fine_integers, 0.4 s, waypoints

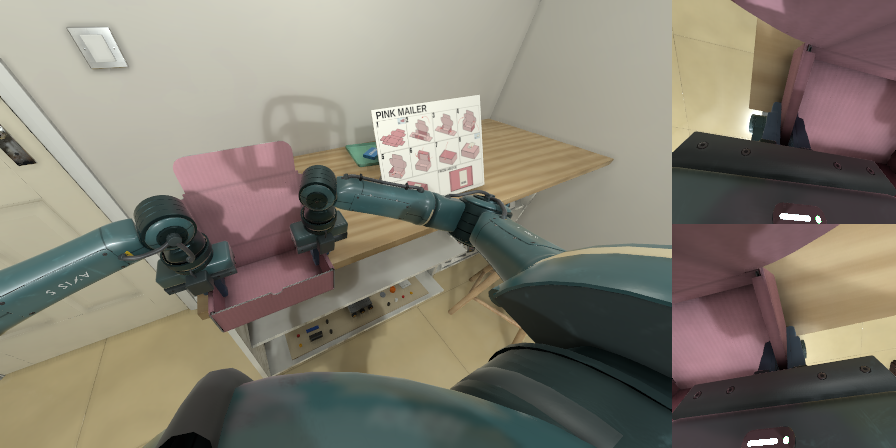R 432 -146 824, 9 0 -100, -1 -100 0, 9. L 435 79 828, 10 0 -100, -1 -100 0, 10. Base. Head -25 42. Camera 104 -35 1242, 67 -31 -67, -42 -91 0
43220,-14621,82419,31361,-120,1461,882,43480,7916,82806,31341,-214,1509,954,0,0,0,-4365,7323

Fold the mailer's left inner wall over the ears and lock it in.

43286,-14745,82374,31366,-45,1365,0,43567,8100,81696,31389,-65,1377,781,7,11,1,-4365,7320
